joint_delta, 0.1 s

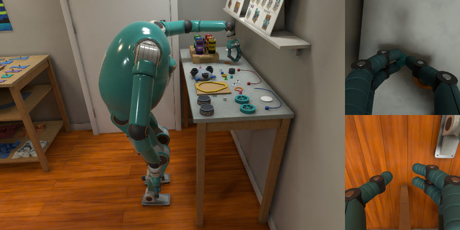R joints 8 36 -61 65 4 -28 -25, 41 -310 314, -1 -1 -100, -1 100 -1, 30, tips 0 -24 145, 12 23 147, -12 23 147. L joints 80 72 -51 80 78 -79 41, 629 380 859, 26 1 -97, -93 -25 -25, 4, tips 0 12 145, 12 -9 147, -12 -10 147. Torso joints 411. Base. Camera 140 -1322 1435, 1 86 -51, 100 -4 -4

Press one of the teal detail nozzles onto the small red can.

R501497498494502503499499t500500500i500500500m500500500 L476551506579485564548496t500495499i500503499m500504499 T501 B500500500
